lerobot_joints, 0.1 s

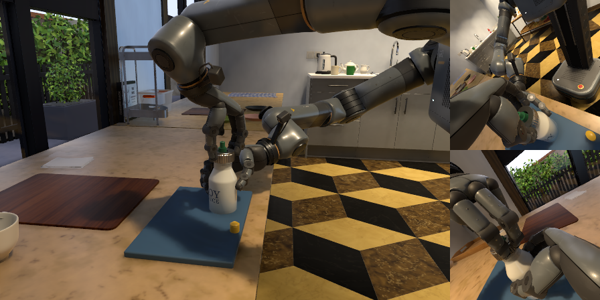R joints 56 14 -60 76 -162 24 -66, 559 282 69, 0 93 -38, 100 0 0, 51, tips 17 10 124, 26 77 125, 6 77 125, -15 75 121. L joints 81 76 -79 83 138 -85 -91, 551 288 138, 1 0 -100, 37 93 0, 42, tips 16 -16 123, 26 -73 124, 6 -75 125, -14 -43 57. Torso joints 537. Camera 332 902 313, 32 -91 -26, -94 -34 0
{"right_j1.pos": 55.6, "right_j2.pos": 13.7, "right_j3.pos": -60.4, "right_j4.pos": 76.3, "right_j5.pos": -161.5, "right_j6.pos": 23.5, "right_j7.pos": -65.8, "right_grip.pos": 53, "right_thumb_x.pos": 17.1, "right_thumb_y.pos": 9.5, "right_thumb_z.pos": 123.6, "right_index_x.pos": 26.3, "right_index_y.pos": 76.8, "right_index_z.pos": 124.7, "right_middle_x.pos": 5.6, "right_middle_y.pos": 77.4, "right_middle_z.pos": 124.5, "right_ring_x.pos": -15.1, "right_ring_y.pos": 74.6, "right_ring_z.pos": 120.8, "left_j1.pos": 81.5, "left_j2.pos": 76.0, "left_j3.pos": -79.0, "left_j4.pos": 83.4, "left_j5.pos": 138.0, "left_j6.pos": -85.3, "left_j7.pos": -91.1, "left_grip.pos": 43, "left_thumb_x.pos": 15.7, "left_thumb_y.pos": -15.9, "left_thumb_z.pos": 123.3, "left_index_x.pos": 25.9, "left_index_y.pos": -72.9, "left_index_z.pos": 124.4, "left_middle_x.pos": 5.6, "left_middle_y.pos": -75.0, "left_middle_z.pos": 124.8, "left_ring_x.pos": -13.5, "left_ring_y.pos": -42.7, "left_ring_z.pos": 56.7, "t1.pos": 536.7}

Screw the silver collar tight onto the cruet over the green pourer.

{"right_j1.pos": 55.6, "right_j2.pos": 13.8, "right_j3.pos": -60.5, "right_j4.pos": 75.9, "right_j5.pos": -161.4, "right_j6.pos": 23.4, "right_j7.pos": -65.8, "right_grip.pos": 38, "right_thumb_x.pos": 19.1, "right_thumb_y.pos": 38.9, "right_thumb_z.pos": 118.7, "right_index_x.pos": 25.3, "right_index_y.pos": 60.7, "right_index_z.pos": 121.8, "right_middle_x.pos": 5.6, "right_middle_y.pos": 69.4, "right_middle_z.pos": 122.5, "right_ring_x.pos": -15.1, "right_ring_y.pos": 70.8, "right_ring_z.pos": 120.1, "left_j1.pos": 80.7, "left_j2.pos": 79.9, "left_j3.pos": -79.1, "left_j4.pos": 88.1, "left_j5.pos": 138.0, "left_j6.pos": -78.0, "left_j7.pos": -82.7, "left_grip.pos": 46, "left_thumb_x.pos": 16.7, "left_thumb_y.pos": -14.9, "left_thumb_z.pos": 123.3, "left_index_x.pos": 25.8, "left_index_y.pos": -74.3, "left_index_z.pos": 124.3, "left_middle_x.pos": 5.6, "left_middle_y.pos": -77.0, "left_middle_z.pos": 124.8, "left_ring_x.pos": -13.5, "left_ring_y.pos": -42.8, "left_ring_z.pos": 56.7, "t1.pos": 536.6}
